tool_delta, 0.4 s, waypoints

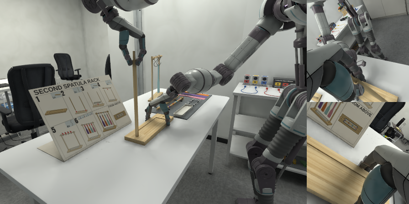R 21 399 911, -1 100 0, -88 0 48, 106, tips 21 -5 153, 30 123 156, 6 121 155. L -81 57 730, 0 100 1, -93 1 -36, 5, tips 21 -45 153, 34 -72 155, 9 -68 153. Base. Camera 420, 0 30 95, 100 1 0

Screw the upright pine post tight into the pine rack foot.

R499499505501500500485t502518502i500492502m499493501 L501500499500500482504t500502500i500498500m500497500 B500500500
